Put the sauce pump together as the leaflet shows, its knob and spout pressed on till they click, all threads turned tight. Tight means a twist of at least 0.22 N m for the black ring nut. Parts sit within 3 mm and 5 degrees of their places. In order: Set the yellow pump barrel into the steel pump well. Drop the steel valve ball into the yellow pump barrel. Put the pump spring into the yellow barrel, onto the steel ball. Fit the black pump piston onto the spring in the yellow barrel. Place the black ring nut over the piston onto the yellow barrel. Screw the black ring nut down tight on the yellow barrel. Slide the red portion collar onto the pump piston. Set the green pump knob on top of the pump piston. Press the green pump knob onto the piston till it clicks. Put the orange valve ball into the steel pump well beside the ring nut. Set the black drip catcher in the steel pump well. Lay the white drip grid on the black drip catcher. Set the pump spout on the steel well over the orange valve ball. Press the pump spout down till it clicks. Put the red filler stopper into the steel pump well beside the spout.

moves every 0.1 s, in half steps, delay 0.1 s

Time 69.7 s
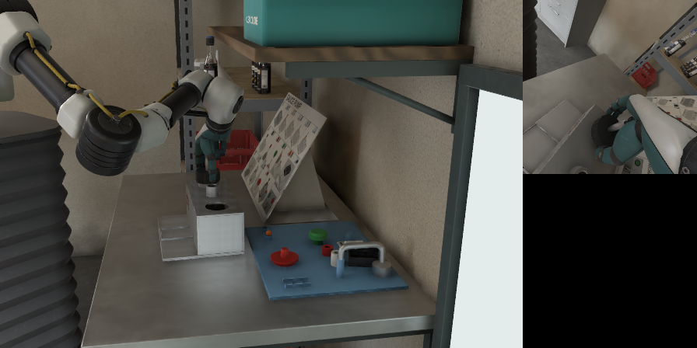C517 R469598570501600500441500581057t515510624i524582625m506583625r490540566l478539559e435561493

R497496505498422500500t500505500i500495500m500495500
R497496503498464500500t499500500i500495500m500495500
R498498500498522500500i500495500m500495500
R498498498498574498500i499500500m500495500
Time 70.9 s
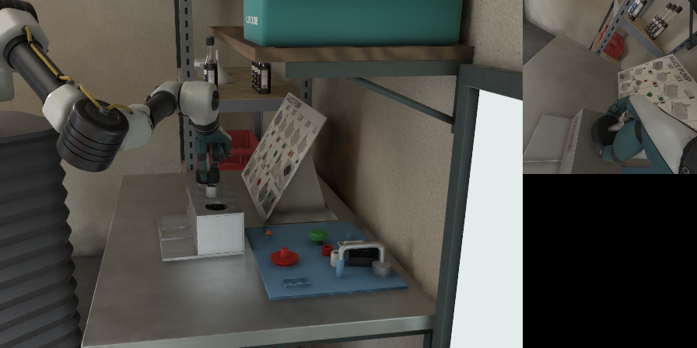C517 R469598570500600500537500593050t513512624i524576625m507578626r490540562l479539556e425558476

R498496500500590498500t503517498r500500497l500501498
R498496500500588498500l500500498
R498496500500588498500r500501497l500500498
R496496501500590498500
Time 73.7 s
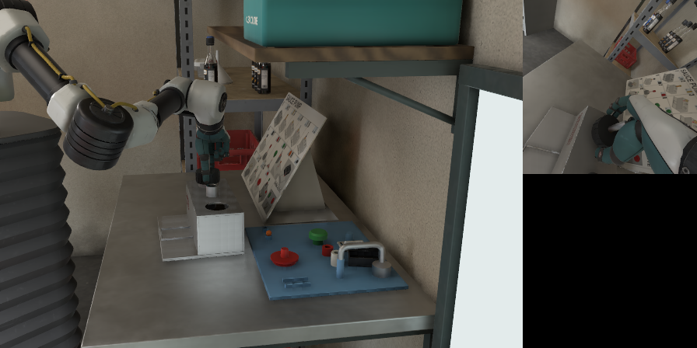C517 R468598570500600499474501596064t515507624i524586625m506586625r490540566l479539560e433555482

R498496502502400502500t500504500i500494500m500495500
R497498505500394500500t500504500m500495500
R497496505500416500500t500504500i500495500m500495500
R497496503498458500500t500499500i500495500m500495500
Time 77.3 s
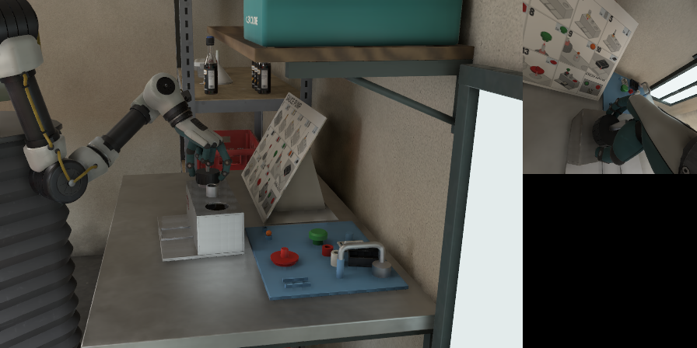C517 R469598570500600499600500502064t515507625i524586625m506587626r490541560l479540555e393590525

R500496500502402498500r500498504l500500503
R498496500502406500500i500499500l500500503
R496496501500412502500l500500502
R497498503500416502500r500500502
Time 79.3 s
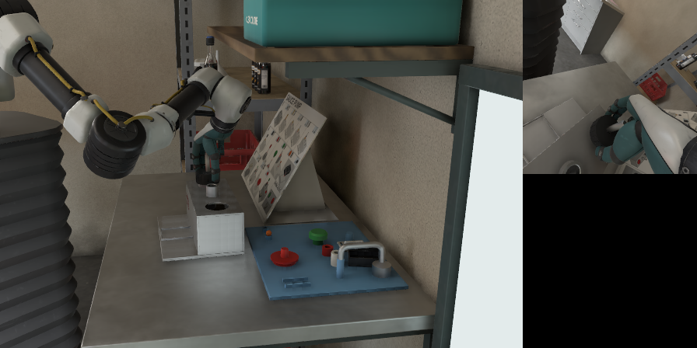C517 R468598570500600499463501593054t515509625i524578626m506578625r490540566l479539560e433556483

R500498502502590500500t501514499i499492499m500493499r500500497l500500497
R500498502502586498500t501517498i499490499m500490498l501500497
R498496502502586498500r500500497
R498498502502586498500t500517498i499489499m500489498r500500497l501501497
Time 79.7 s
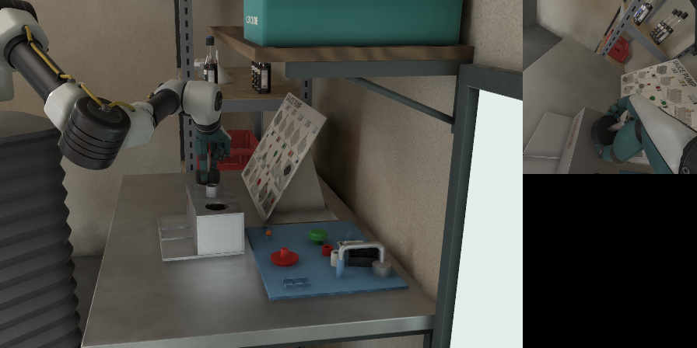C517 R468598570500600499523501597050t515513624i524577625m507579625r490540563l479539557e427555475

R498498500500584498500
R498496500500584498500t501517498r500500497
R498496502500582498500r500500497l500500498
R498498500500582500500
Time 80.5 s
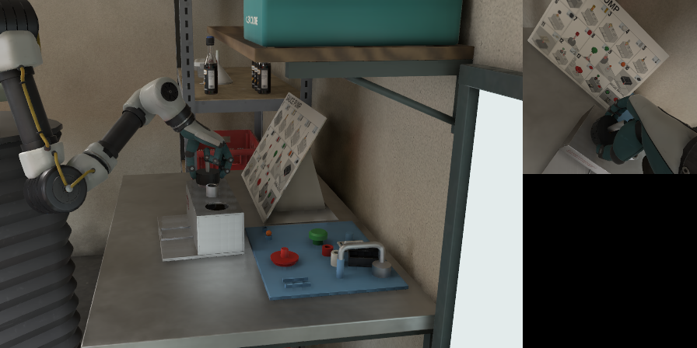C517 R469598570500600501600500501050t515513624i524577626m506579626r490540558l479540552e393590524

R494496501496590501500t500498500i500502500m500502500
R494496501496550499500t500495500i500504500m500504500r500500501
R496498501498494500500t500493500i499508500m500506500r500500502l500500502
R498498498500436500500t500496500i499508499m500505499l501499502
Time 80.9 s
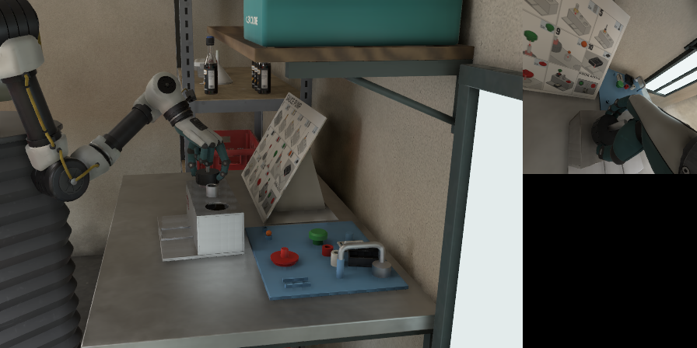C517 R469598570500600500592500461057t515510624i524582626m507583626r490540559l479540553e391590537

R500496498500402500500i499505499m500503499l501498503
R500496498500392498500i500500499m499500499r500500502l501499503
R500496502500396500500i500498500l500500502
R498496502500404500500r500500502l500500502
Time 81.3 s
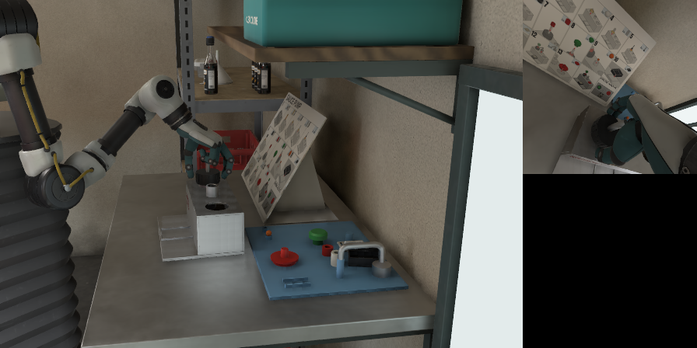C517 R469598570500600499595500532064t515507624i524586625m506587625r491540562l479539557e398588511

R497496505500412500500r500500502
R495498503500416502500l500500502
R497498503500416502500r500500502
R497496503502416502500
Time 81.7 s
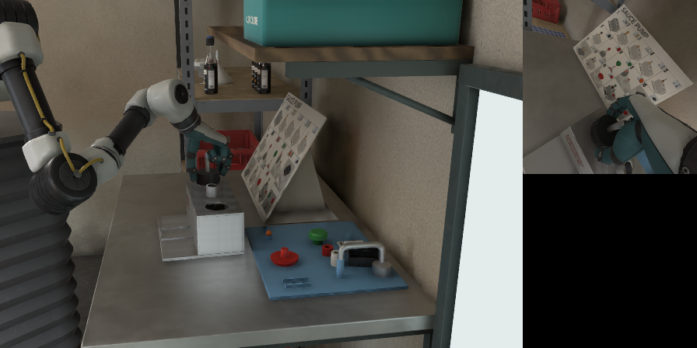C517 R469598570501600499566501575064t515507624i524586625m506586625r491540564l479539559e417570483

R499496504502416502500r499500502
R501496504500416502500
R501498504500416502500
R501496504500414502500
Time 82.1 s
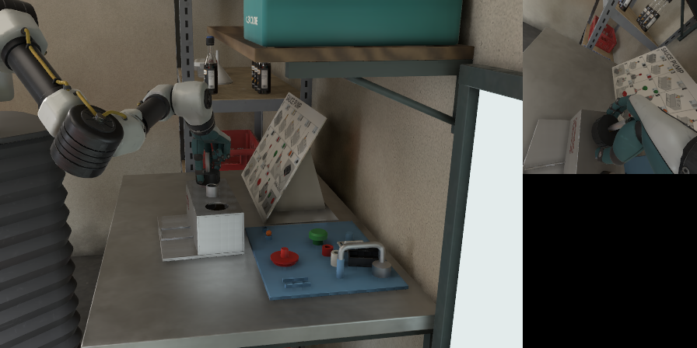C517 R468598570500600499513501599064t515507624i524586625m506586625r490540566l479539559e431552476

R501496504502412500500
R499496504502408500500t500505500i500495500m500495500
R498496502500400502500
R498494502500408502500t500505500i500495500
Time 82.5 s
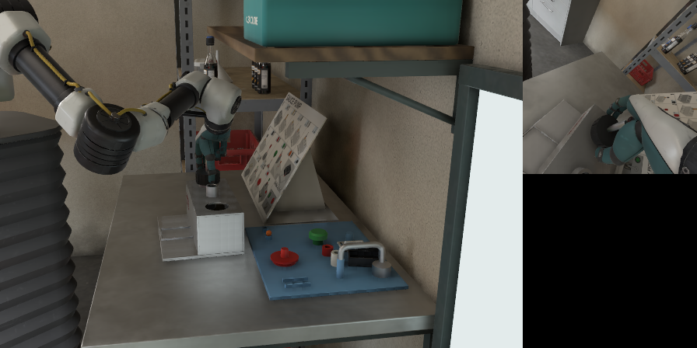C517 R468598570501600500453501588060t515509624i524583625m506584625r490540566l479539559e434560491

R498496502500438500500t500504500i500495500m500495500
R498498502498490500500t500499500i500495500m500495500
R498498500498550500500i500495500
R497498497498590498500i500501500m500496500
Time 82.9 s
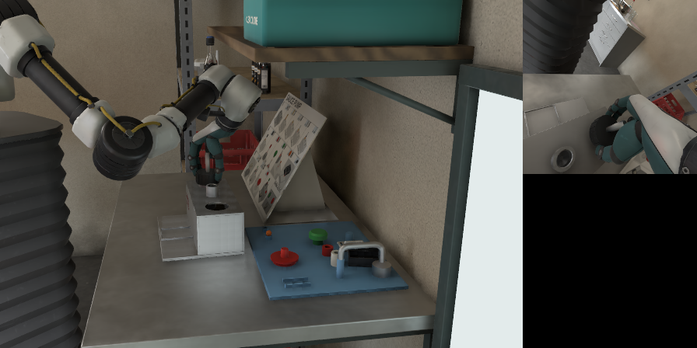C517 R469598571500600500436500577053t515509624i524578625m506578625r490540566l479539559e435563496

R497496497500598498500i500501500m500496500
R500496498502594498500t501505500i500498500m500498500
R500498502502590498500t501511500i499493500m500495499r500501498l500501498
R500498502502588500500t501517498i499490499m500491498r500500497l501500497
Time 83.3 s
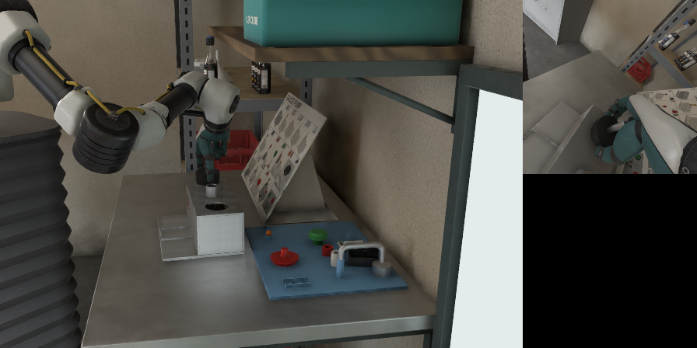C517 R468597570500600499488501599053t515511624i524579625m506579626r490540566l479539559e432552477

R498498502502586500500t501517498m500490498
R498498502500586498500t501518497i499489498m500489497r500500497l501501497
R498496502500584498500r500500497l501501497
R498496502500584498500
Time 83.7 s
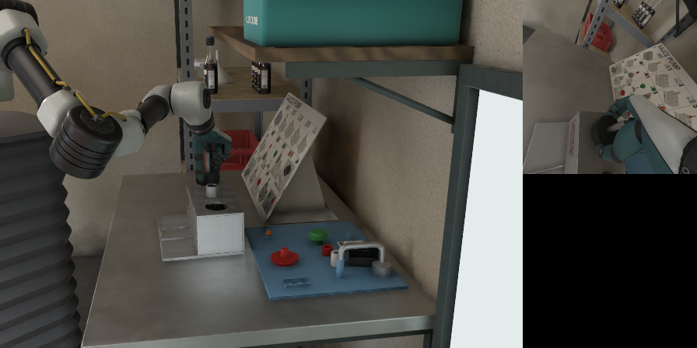C517 R469598570500600500552500585050t515513624i524577625m507579625r490540562l479540555e421564479

R498496502500582498500t501517498r500500497l500500498
R498496500500582498500
R498496500500586498500r500501497l500500498
R498496500498592500500
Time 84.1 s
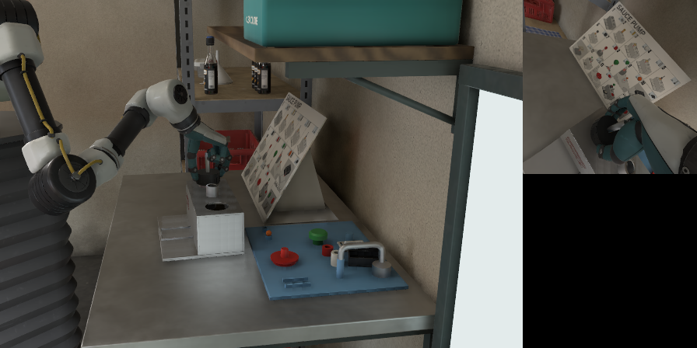C517 R469598570500600501591499542050t515513624i524577625m507578625r490540559l479540553e401586505

R496496501498602500500
R496496501498608500500r500501499l500501499
R494496501498602498500
R494496501498566498500
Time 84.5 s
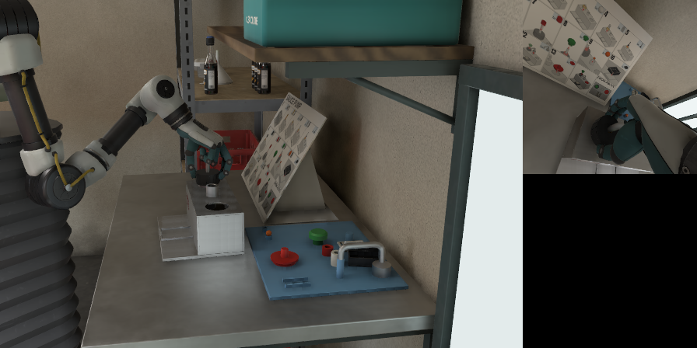C517 R469598570500600501598500480050t515514624i524577625m507579625r490541557l478541552e391590534

Rr500501499l500501499
hold
hold
R495496503498502500500t501511499i499492499m499491498
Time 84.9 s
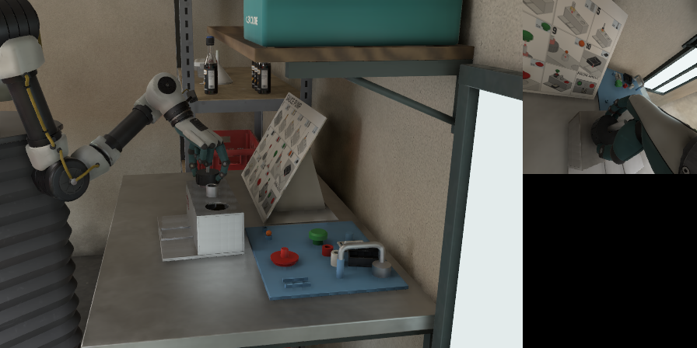C517 R469598570501600500592500461050t515514624i524578625m507579625r490542556l478542551e391590537

R495496503498504500500t500503500i500498500m500497500
R494496501500504500500t500498500i500501500m500501500
R496496501500496500500t500496500i500503500m500503500
R496496501500456502500t500494500i500505500m500504500r500500501l500499501
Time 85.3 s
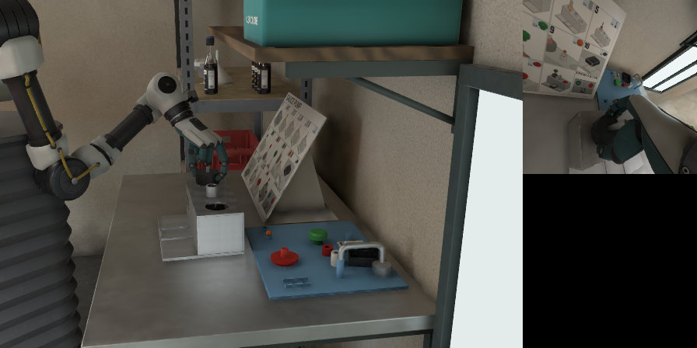C517 R469598570501600500591499459054t515513624i525581626m507582626r490542556l478542551e391589538

R498498500500414502500t500494500i499506500m500505499r500499502l501498503
R500498498500392500500t500497500r500498506l501497504
R502496498500390498500i499502500m500501500r500499505l501499505
R500496500500398498500l500499503
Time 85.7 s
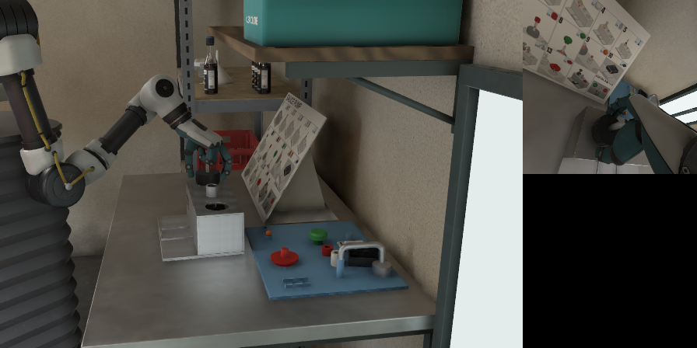C517 R469598570500600499598500522064t515508624i524587626m507587625r490540561l479539555e396590516

R497496505500408500500i500499500m500499500r500500502l500500502
R495496505500414502500r500500502l500500502
R497496505500416502500
R497498503500416502500r500500502
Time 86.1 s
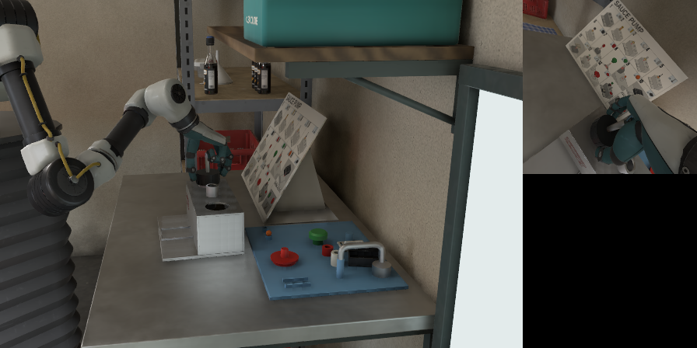C517 R469597570501600499567500575063t515508624i524586626m507586625r490540564l478539558e414574486

R498498502502416502500r500500502l500500502
R498496502502416502500
R501496504500416502500
R501498504500414502500
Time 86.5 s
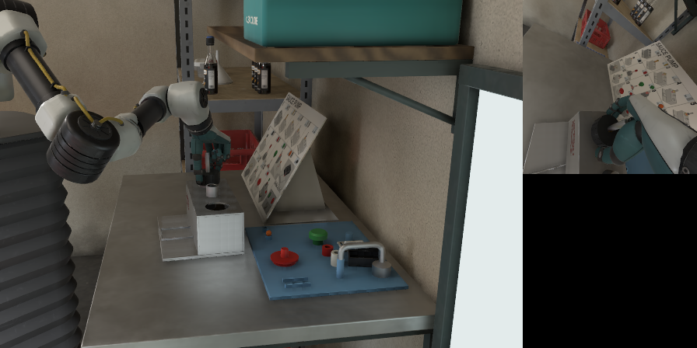C517 R468598569501600499522501598063t515508624i524586626m507586625r490540565l478539559e430552475

R501496504500412502500
R501496504500410502500t500505500i500496500m500495500
R499496504502402502500
R498496502502396502500t500505500i500496500m500495500
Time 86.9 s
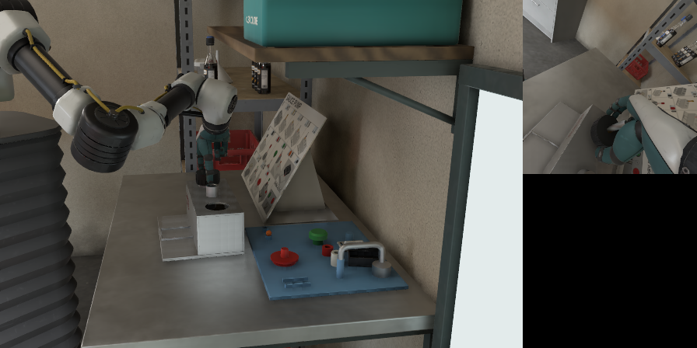C517 R469598570500600499453501588057t515510624i524583626m507582625r490540566l478539559e434559489

R498494502500422500500t500499500i500495500m500495500
Rt500499500m500495500
R498498500498522498500i500495500m500495500
R498500498498572498500i500495500m500495500
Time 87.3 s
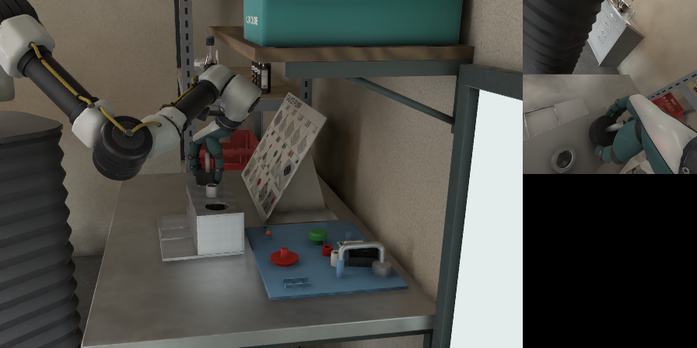C517 R469598571500600500430500572054t515509624i524578626m507577625r490540566l478539559e435564498

R497498497500596500500i500499500m500499500
R499496496502596500500t501508500i500496499m500497499l501500499
R500498498500592498500t501515499i499494499m499493498r500500497l501500497
R500498502500588498500t501518498i499490498m499490497
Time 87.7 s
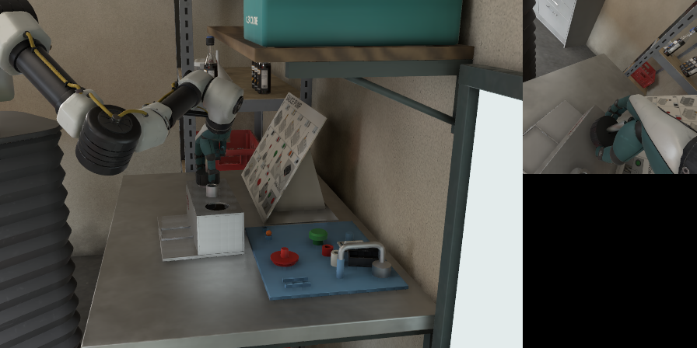C517 R468598570500600499480501598052t515511624i524578626m507579626r490540565l479539559e433552479

R498496502502588498500m499489497
R498496502502586498500t501516498i499489498m500488497r500500497l501500498
R498496502502584498500l501501498
R498496502502584498500t501516498r500500497l501501498
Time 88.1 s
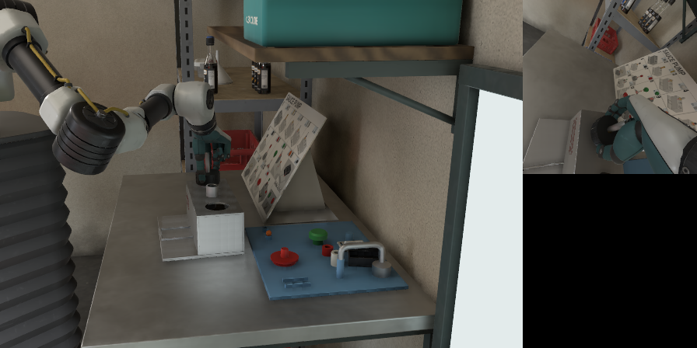C517 R468598570500600499539501592050t515513624i524577625m507578625r491540562l479539556e423561477

R498496502500584498500r499500497l500500498
R498496502500582498500
R498496500500582500500r500501497l500500498
R498496500500588500500
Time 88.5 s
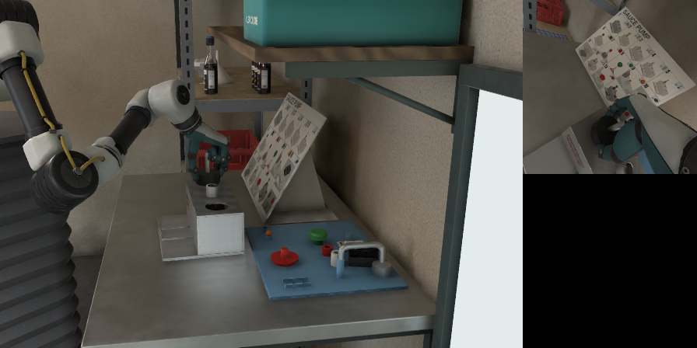C517 R469598570500600500583500555050t515513624i524577625m507578625r490540559l479540554e403585501

R498496500498598498500
R496496501498606498500t500508499i499495499m500495499r499500500
R494494501498610498500t499500500i500501500m500501500r499499501l500500501
R494494501498586498500t500497500i500502500m500502500
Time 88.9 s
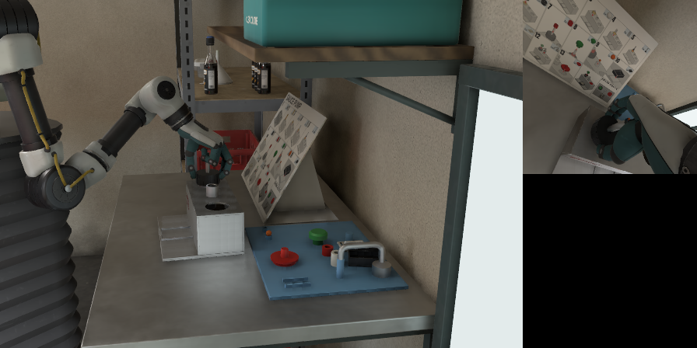C517 R469598570500600501599500489051t514513624i524578625m507579626r490541557l479540552e391590532

R496494501498546498500t500495500i500503500m500503500
R498496498498486500500t501494500i500506500m500505499r500500502l500500502
R498498498500432500500t501496500i499506500m499504499l501498503
R500498498500400500500t501499500r500501504
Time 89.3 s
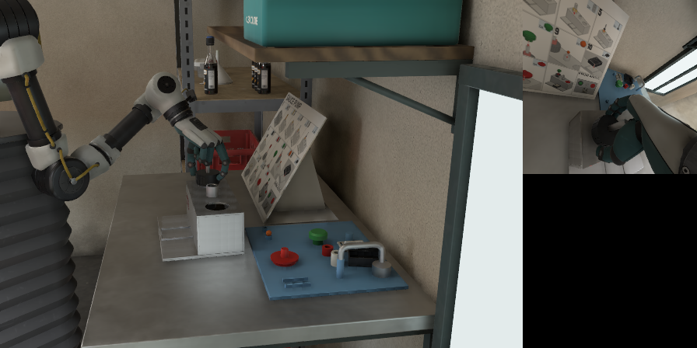C517 R468598570500600500598500480063t515508624i524585625m507586625r490540560l478539555e391590532

R500496498500392500500i499501500m499500500r500500504l501499503
R500496500500396500500r500500504
R498496502500404500500i500499500r500500502
R497496505500412500500r500500502l500500501
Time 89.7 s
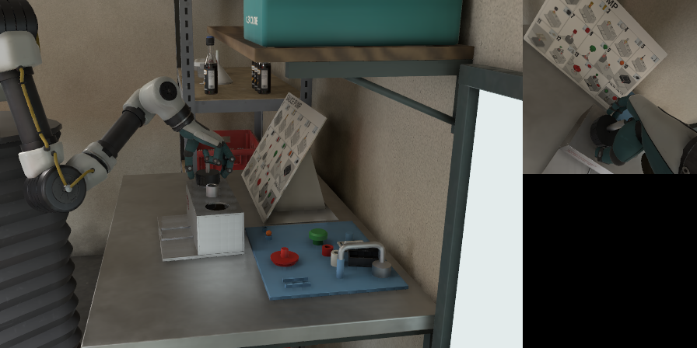C517 R469598570500600499591500541063t515508624i524586625m506586625r490540564l479538557e403585502

R495496505500416500500r500500502l500500501
R497498503502418502500
R497498503502418502500l500501501
R498498502500416502500
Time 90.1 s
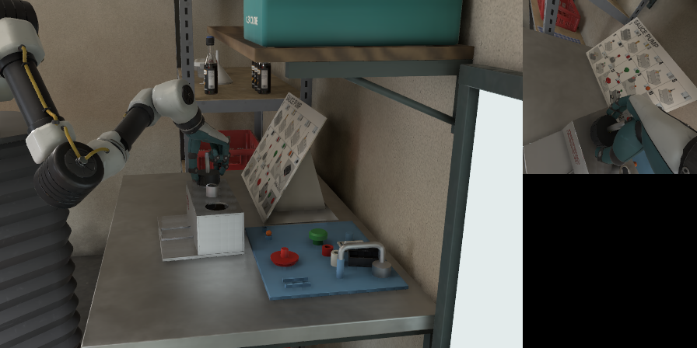C517 R468598570501600499553500585063t515508624i524586625m506586625r490540566l479538559e422562478

R499496504500414502500
R503496503500414502500
R503496503502414502500
R501496504502414502500
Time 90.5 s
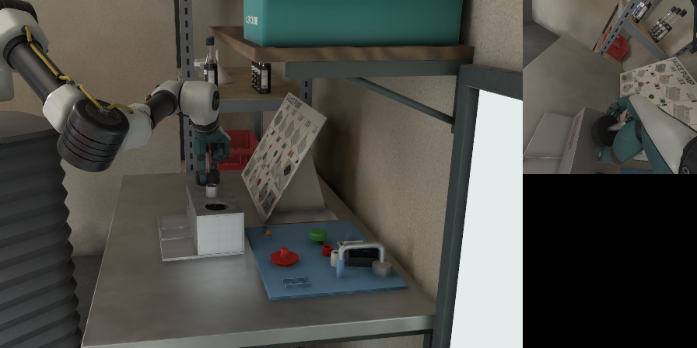C517 R469598570500600499490501599063t515508624i524586625m506586625r490540566l478539559e433552478

R498496502500406502500t500505500i500495500m500495500
R498496502500398500500
R497496505500410500500t500505500i500495500m500495500
R497496505500444500500t500504500i500495500m500495500
